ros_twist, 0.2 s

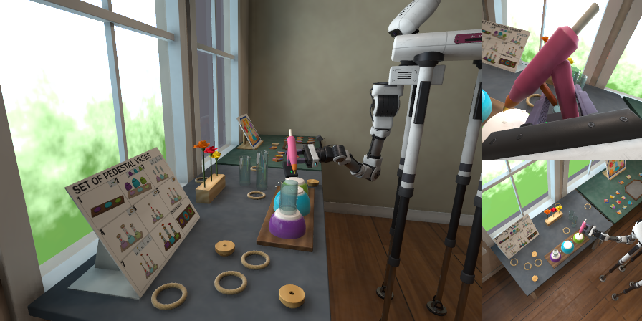R 609 338 940, 89 45 -7, 43 -79 44, 47. Base. Camera 259 1554 1255, 43 -87 -26, -90 -44 0

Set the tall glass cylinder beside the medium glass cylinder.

twist: {linear: {x: -0.005, y: 0.004, z: -0.022}, angular: {x: 0.00, y: 0.00, z: 0.00}}
gripper: {position: 0.044}
cmd_vel: {linear: {x: 0.000, y: 0.000}, angular: {z: 0.00}}
